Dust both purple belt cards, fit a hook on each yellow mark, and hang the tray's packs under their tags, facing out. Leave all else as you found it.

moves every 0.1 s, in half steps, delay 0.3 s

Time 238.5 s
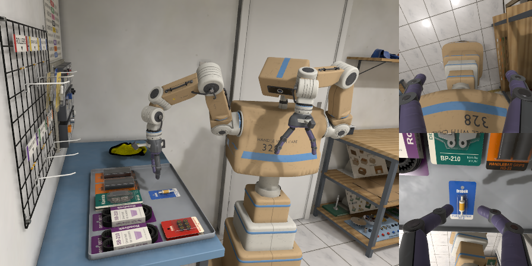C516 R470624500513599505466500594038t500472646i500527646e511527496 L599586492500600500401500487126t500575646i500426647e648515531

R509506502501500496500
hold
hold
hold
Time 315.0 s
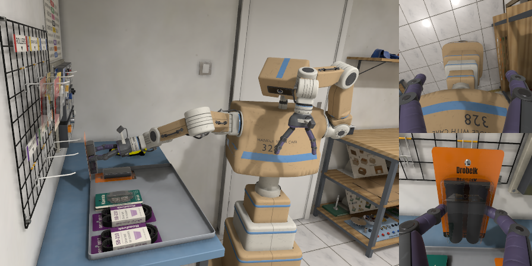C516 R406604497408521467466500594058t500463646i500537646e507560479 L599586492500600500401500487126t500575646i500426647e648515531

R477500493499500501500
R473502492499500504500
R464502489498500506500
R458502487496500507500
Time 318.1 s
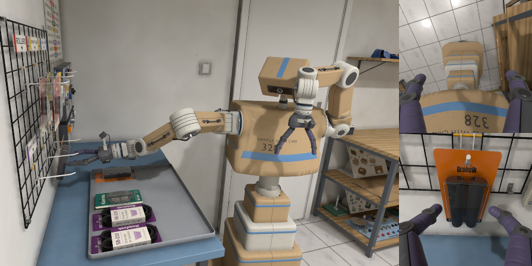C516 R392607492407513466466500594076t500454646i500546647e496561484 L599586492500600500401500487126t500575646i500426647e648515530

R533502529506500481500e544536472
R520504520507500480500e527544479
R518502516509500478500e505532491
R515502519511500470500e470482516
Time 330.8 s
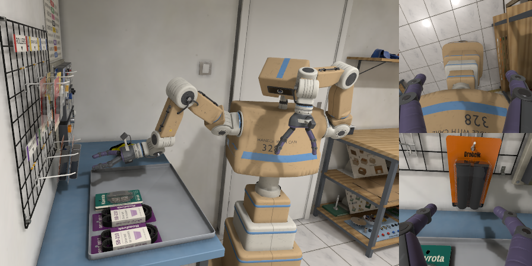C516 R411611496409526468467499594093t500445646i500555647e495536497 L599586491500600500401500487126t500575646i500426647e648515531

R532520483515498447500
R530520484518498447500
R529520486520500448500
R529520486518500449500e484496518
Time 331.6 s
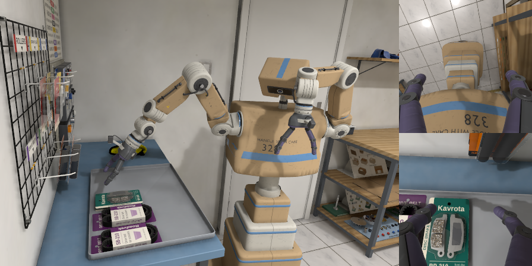C516 R423622488450585482466500594093t500445646i500555647e500525505 L599586492500600500401500487126t500575646i500426647e648515531

R526522486517500451500
R523520489516500455500
R519516493513500464500
R517510496510500474500
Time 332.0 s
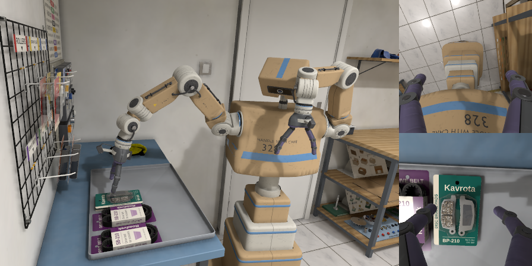C516 R429627485481598493466500594093t500445646i500555647e492529507 L599586492500600500401500487126t500575646i500426647e648515531

R513506498506500484500
hold
hold
hold
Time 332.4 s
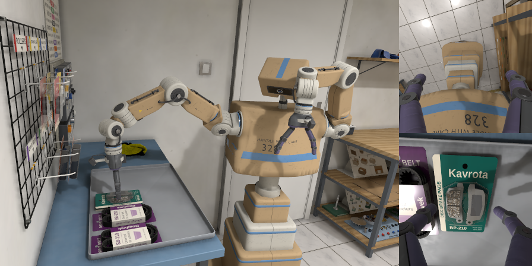C516 R434632483509599504466500594093t500445646i500555647e480541509 L599586492500600500401500487126t500575646i500426647e648515531

R503504503
R503514503
R503522503
R504526504
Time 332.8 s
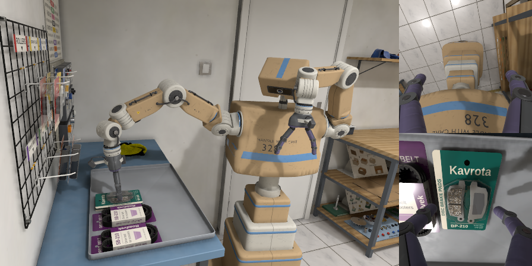C516 R434632483511599504466500594093t500445646i500555647e479541509 L599586492500600500401500487126t500575646i500426647e648515531

R504518504
R503510503
hold
hold
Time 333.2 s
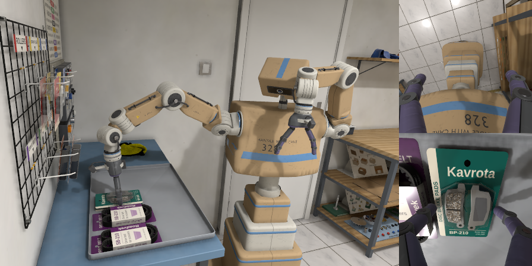C516 R434638483511599504466500594093t500445646i500555647e478544508 L599586492500600500401500487126t500575646i500426647e648515531

hold
Rt500507500i500495500
hold
Rt500506500i500494500
R502500504t500504500
Ri500494501
Rt500499501i500497501
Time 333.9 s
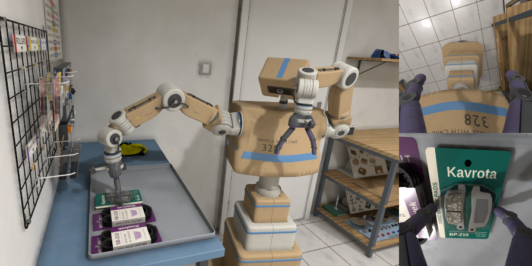C516 R435638483511599504466500594090t500448645i500554646e478544508 L599586492500600500401500487126t500575646i500426647e648515531

Rt500506501i500487501
Rt500514501i500477500
Rt500519500i500470498
Rt500516499
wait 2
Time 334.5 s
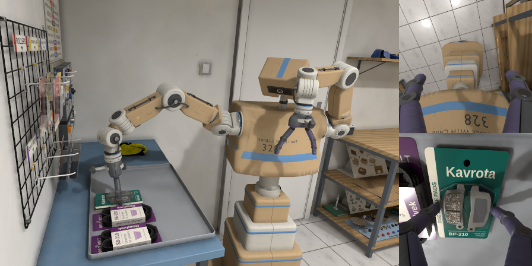C516 R434638483511599504466500594082t500451646i500550646e478544508 L599586492500600500401500487126t500575646i500426647e648515531

R503502503499500499500
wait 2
R503498503t500515499i500475498
R503492503t500513499i500477498
R503484503i500478499
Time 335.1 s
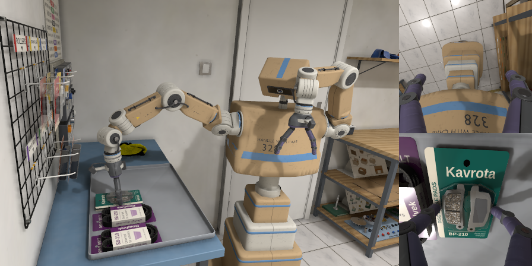C516 R434638483511599505466500594082t500451646i500550646e478544508 L599586492500600500401500487126t500575646i500426647e648515531

R503476503499500501500t500512500i500479499
R503476503i500480499
R503482503
R500488503i500481499
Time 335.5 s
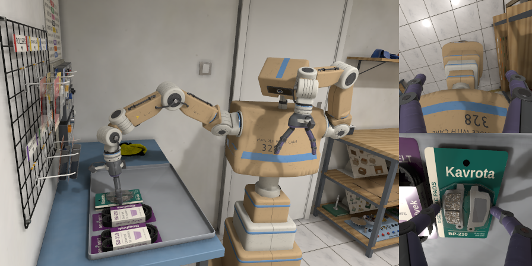C516 R434636483511599504466500594082t500450646i500548647e479542509 L599586492500600500401500487126t500575646i500426647e648515531

hold
hold
R503496503
hold
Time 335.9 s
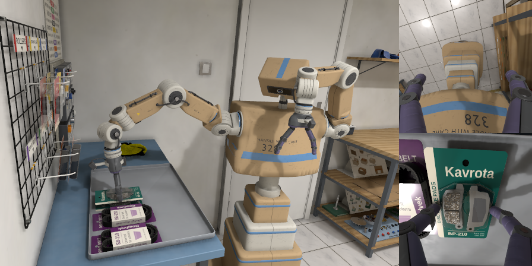C516 R434634483511599504466500594081t500450646i500548647e479541509 L599586492500600500401500487126t500575646i500426647e648515531

R503488503
R501480501499500504500
R500470497495500512500
R498462493493500520500
R495460488489500530500
R492460482485500541500e564454479
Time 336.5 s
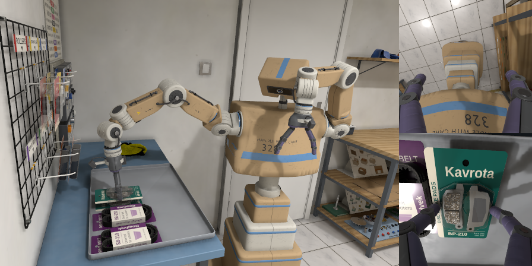C516 R434632483510599504466500594081t500450646i500548647e480540509 L599586492500600500401500487126t500575646i500426647e648515531

R490460481484500548500e575456476
R489462479482500551500
R490466478480500552500
R490468478482500551500
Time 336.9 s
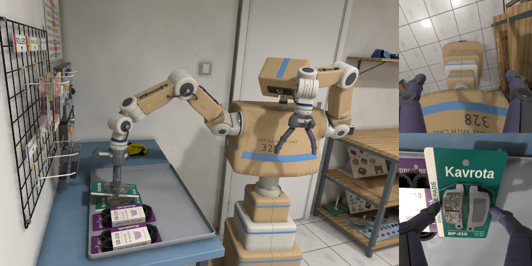C516 R432625480488599496466500594081t500450646i500548647e491531506 L599586492500600500401500487126t500575646i500426647e648515531

R487466478482500551500
R487466478480500552500e556514461
R487466478482500553500e553526456
R487468478482502553500e549542447
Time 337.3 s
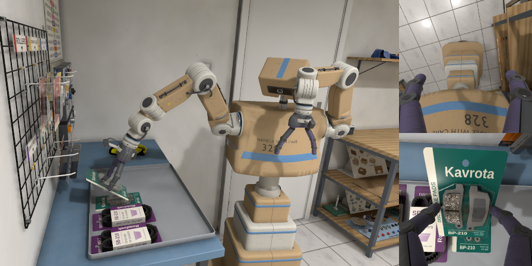C516 R429618474453587483466500594081t500450646i500547647e507525500 L599586492500600500401500487126t500575646i500426647e648515531

R486470477480500552500
R486470477482500551500t500515499i500480498
R485472478483500546500
R483476480485500538500
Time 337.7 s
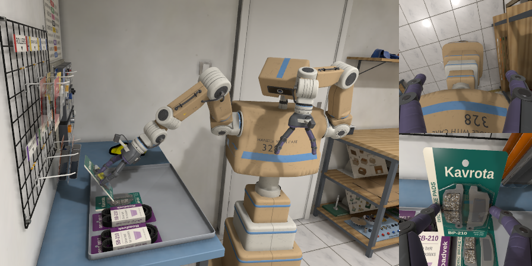C516 R424610468422556473467499594078t500451647i500546647e521533488 L599586492500600500401500487126t500575646i500426647e648515531

R485484484489498528500t500514499e507566468
R485488490493500517500e495546482
R490492496496500510500e492526491
R493494499
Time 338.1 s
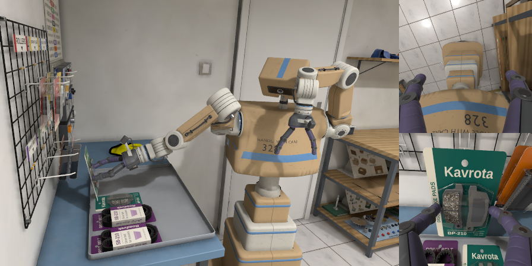C516 R420605463409527468466500594078t500452646i500546647e526549478 L599586491500600500401500487126t500575646i500426647e648515531

hold
hold
hold
hold
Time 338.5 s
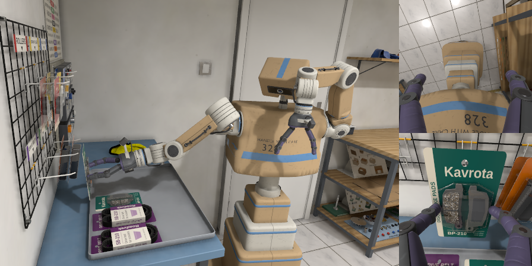C516 R418604462408520467466500594078t500452646i500547647e525552477 L599586492500600500401500487126t500575646i500426647e648515531

hold
R500494503
hold
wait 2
R499496501
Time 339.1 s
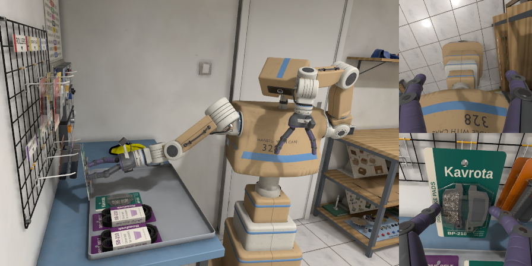C516 R417604462408520467466500594078t500452646i500547647e525552477 L599586492500600500401500487126t500575646i500426647e648515531

R496498502
R489498501
R484500500
R481502497499500501500
R477502493497500503500
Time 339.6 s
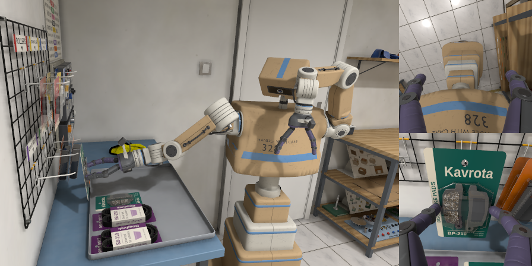C516 R416604461408520467466500594078t500452646i500547647e524552477 L599586492500600500401500487126t500575646i500426647e648515531

R468502491498500506500
R462502488498498506500
R458502487496500507500e459532501
R458500487498500509500
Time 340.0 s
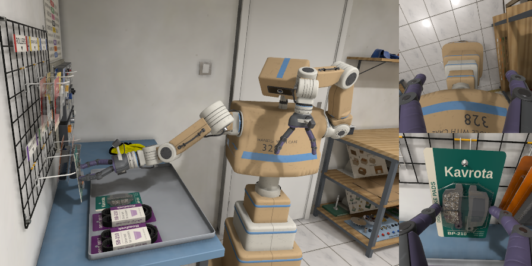C516 R411605460408519467466500594078t500452646i500547647e521555477 L599586492500600500401500487126t500575646i500426647e648515531

R467498492499500507500
R478498494498500506500
R491496498
hold
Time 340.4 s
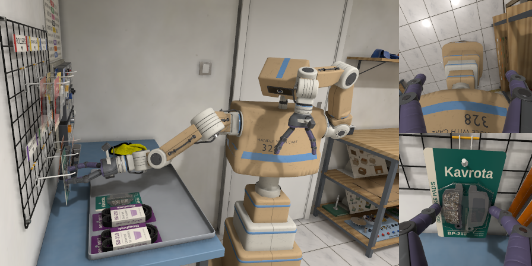C516 R401606456407513466466499594078t500452646i500547647e512562477 L599586492500600500401500487126t500575646i500426647e648515531

hold
hold
Rt500510499i500484498
Rt500503500i500495500
Rt500499500i500501500
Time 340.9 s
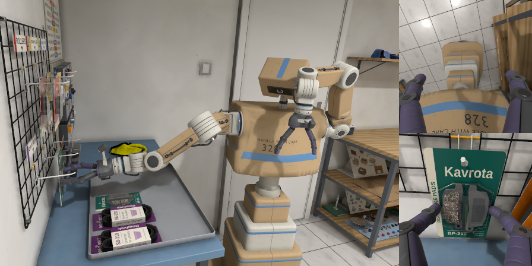C516 R400606456407511466466500594078t500452646i500547647e511564477 L599586492500600500401500487126t500575646i500426647e648515531

Rt500497500i500503500
Rt500495500i500505500
Rt500493500i500507500
Rt500496500
hold
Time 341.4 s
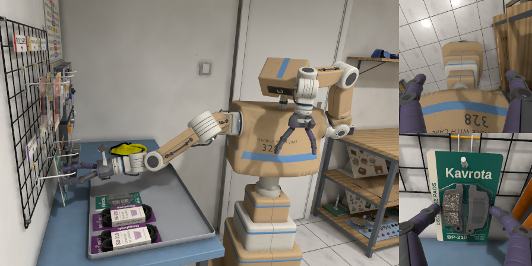C516 R400606456407511466466500594083t500449646i500549647e511564477 L599586492500600500401500487126t500575646i500426647e648515531

hold
hold
hold
hold
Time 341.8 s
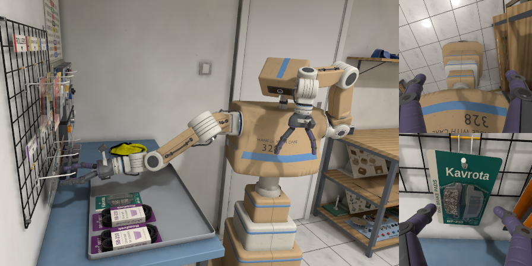C516 R400606456407511466466500594094t500444646i500555647e511564477 L599586492500600500401500487126t500575646i500426647e648515531

R500498503
hold
R503498503
R512498505
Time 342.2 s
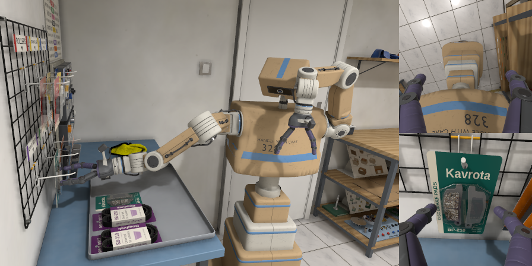C516 R400607456407511466466500594094t500445646i500555647e511564477 L599586492500600500401500487126t500575646i500426647e648515531

R522498509
R538496515
R554496521
R567498527501500496500e557496489
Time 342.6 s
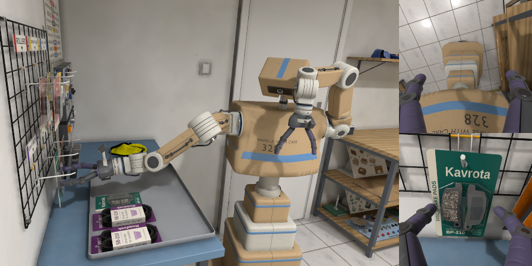C516 R401607456407511466466500594094t500444646i500555647e513564476 L599586492500600500401500487126t500575646i500426647e648515531

R568502531504500490500
R560506532507500480500
R547510531511502470500
R533516529515502459500
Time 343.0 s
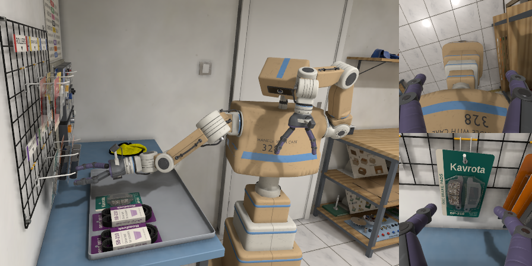C516 R413607460407514466465500594094t500444646i500555647e524561474 L599586492500600500401500487126t500575646i500426647e648515531

R523520528517500451500e468392552
R517522526518500449500e451402558
R517522523518500447500
R517520523518498447500
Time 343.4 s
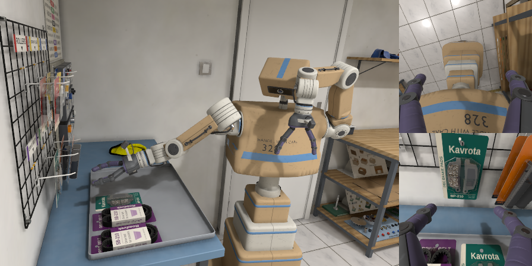C516 R421611466411534468466500594094t500444646i500555647e526549478 L599586492500600500401500487126t500575646i500426647e648515531

R517522523519498445500
R516522525520500448500
R516522525520500448500
R514522526520500448500
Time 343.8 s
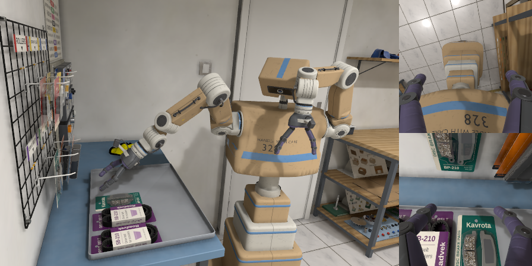C516 R426618472434572476466500594094t500444646i500555647e513530492 L599586492500600500401500487126t500575646i500426647e648515531

R513524525518500449500e419514537
R514526526520500448500
R514524523518500449500
R513522522516500455500
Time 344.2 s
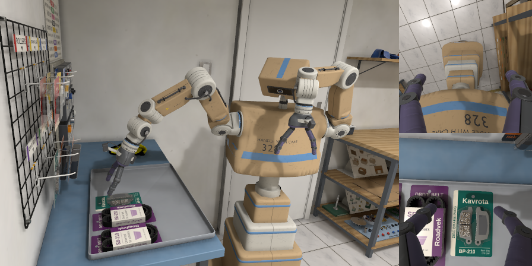C516 R429624476462591486466500594094t500444646i500555647e503529497 L599586492500600500401500487126t500575646i500426647e648515531

R511518521513502464500
R511512515510502474500
R508506509505500483500
R505502507502500491500
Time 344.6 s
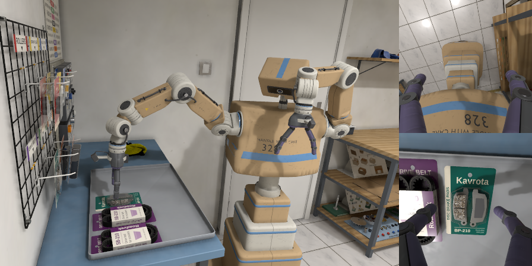C516 R432630481500600500466500594094t500444646i500555647e483539507 L599586492500600500401500487126t500575646i500426647e648515531

hold
hold
R503502503500500500500
R503510503
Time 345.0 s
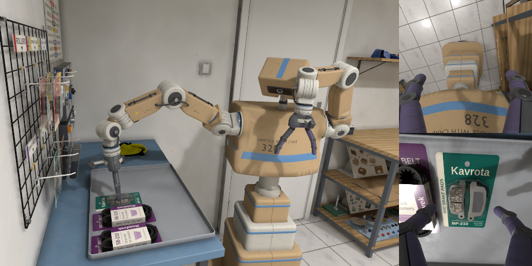C516 R434632483511599504466500594094t500444646i500555647e479542509 L599586492500600500401500487126t500575646i500426647e648515531

R504522504
R504530504
R504528504
R504522504
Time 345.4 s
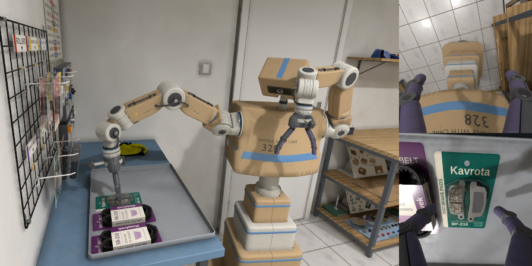C516 R434634483511599504466500594094t500444646i500555647e478544508 L599586492500600500401500487126t500575646i500426647e648515531

R504514504
R503506503
R503504503
Ri500499500
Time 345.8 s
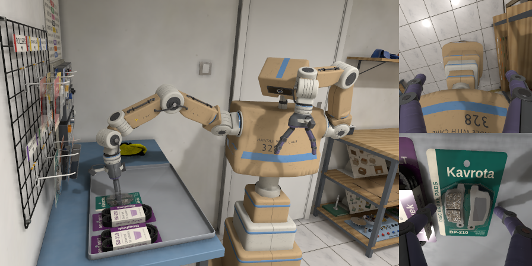C516 R434641483511599504466500594094t500444646i500555647e478546507 L599586492500600500401500487126t500575646i500426647e648515531

hold
Ri500499500
Rt500505500i500494500
hold
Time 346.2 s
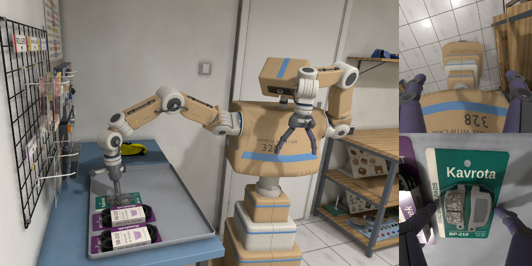C516 R434641483511599505466499594095t500444646i500556646e478547506 L599586492500600500401500487126t500575646i500426647e648515531

hold
Ri500493501
Rt500504500
hold
Rt500499500
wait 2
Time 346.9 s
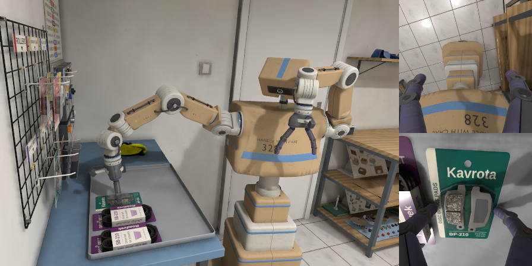C516 R434641483511599504466500594091t500447646i500555646e478547507 L599586492500600500401500487126t500575646i500426647e648515531

Rt500504501i500492501
Rt500512501i500482501
Rt500518500i500472499
Rt500519499i500472498
hold
Rt500516499
hold
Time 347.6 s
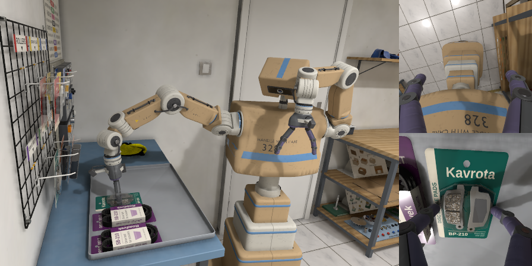C516 R434641483511599505466499594082t500451646i500549646e478547507 L599586492500600500401500487126t500575646i500426647e648515531

hold
R503498503
R503492503t500514500i500477499
R503484503t500513500i500478499
R503476503t500511500i500482499
R503476503500500500500
R503480503
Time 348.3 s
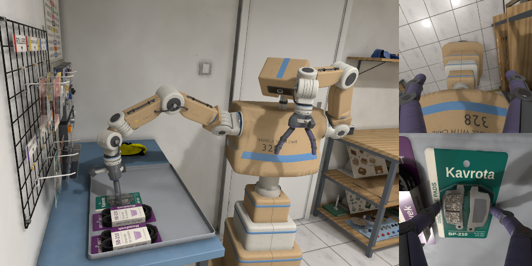C516 R434640483511599505466500594081t500450646i500548647e478546507 L599586491500600500401500487126t500575646i500426647e648515531

hold
hold
hold
R501486501
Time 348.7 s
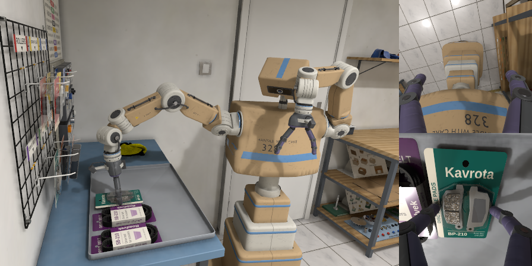C516 R434637483511599504466500594081t500450646i500548647e479544507 L599586492500600500401500487126t500575646i500426647e648515531

R501476501500500503500
R500464500498500509500
R498456496494500516500
R497452489490500526500
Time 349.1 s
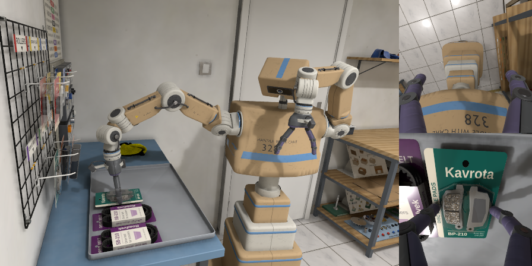C516 R434635483511599505466500594081t500450646i500548647e479544508 L599586492500600500401500487126t500575646i500426647e648515531

R495452485487500536500
R493458481484500545500e578456470
R489462479483500549500e582466468
R487464478482500553500e582478465
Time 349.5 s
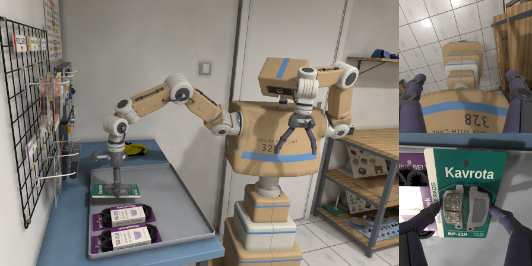C516 R433627481496600499466500594081t500450646i500548647e486536506 L599586492500600500401500487126t500575646i500426647e648515531

R487464478481500555500
R487466478482500553500
R487466478482500553500
R487468478480500552500
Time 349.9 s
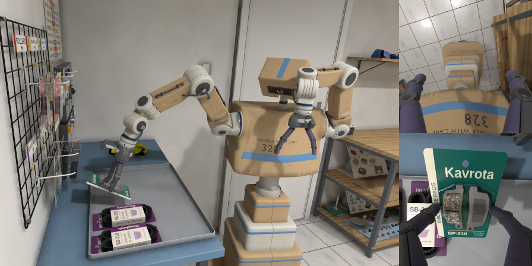C516 R428618475456588485467500594081t500450646i500547647e508527497 L599586492500600500401500487126t500575646i500426647e648515531

R487468478480500552500e552542453
R486468477482500553500t500513499i500480498e548558449
R486468477482500553500t500515499i500480498
R486472477482498548500
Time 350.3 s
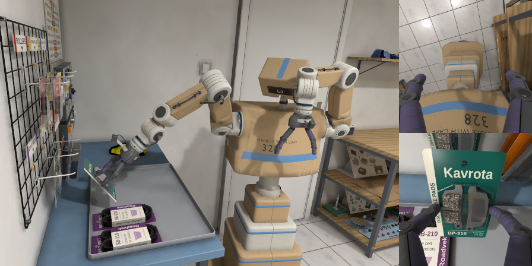C516 R425612470429566476467500594078t500451646i500546647e518530491 L599586492500600500401500487126t500575646i500426647e648515531

R485478478485498541500
R485482484489500530500
R485486490493500520500
R488492495
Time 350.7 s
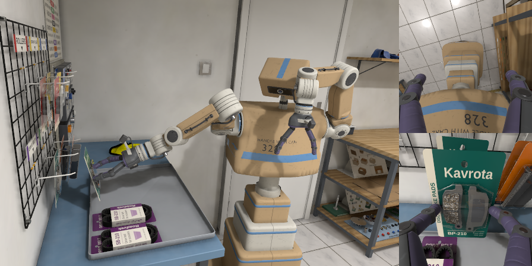C516 R421606464411533469466499594078t500452646i500546647e528544480 L599586491500600500401500487126t500575646i500426647e648515531

R493496499
R497496503499500501500
hold
hold
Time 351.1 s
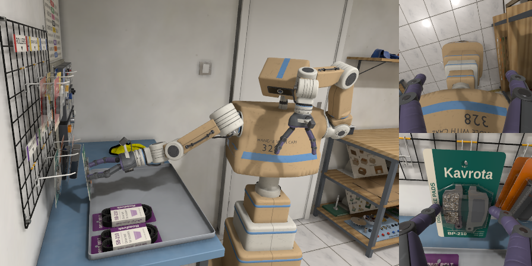C516 R418604462408521467466499594078t500452646i500546647e529556475 L599586492500600500401500487126t500575646i500426647e648515531

hold
R499494501
R494494500
R489496501499500499500
R484498500e476496503
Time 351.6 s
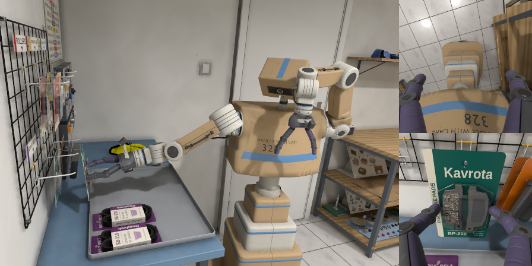C516 R417604462408521467466499594078t500452646i500546647e528556475 L599586492500600500401500487126t500575646i500426647e648515531

R480502496
R477504493497498503500
R470504492496498507500
R465502491496500510500
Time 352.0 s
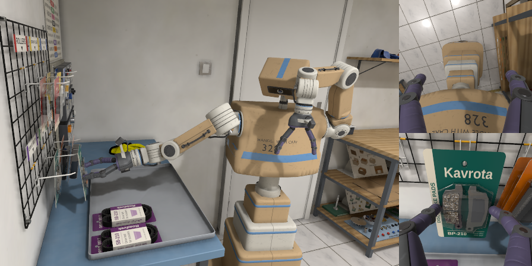C516 R413604461408521467466500594078t500452646i500547647e524556476 L599586492500600500401500487126t500575646i500426647e648515531

R471502493496500510500
R480498496498500509500
R491496498
R499496501499500501500
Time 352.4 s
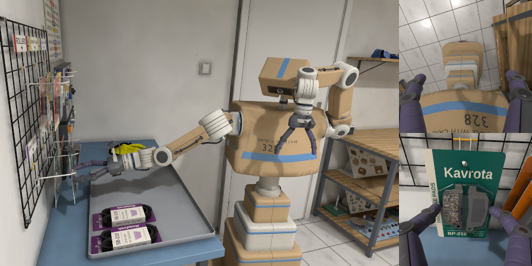C516 R407606459407516466466500594078t500452646i500547647e520561475 L599586492500600500401500487126t500575646i500426647e648515531

hold
hold
Rt500511500i500484499
Rt500504500i500495500
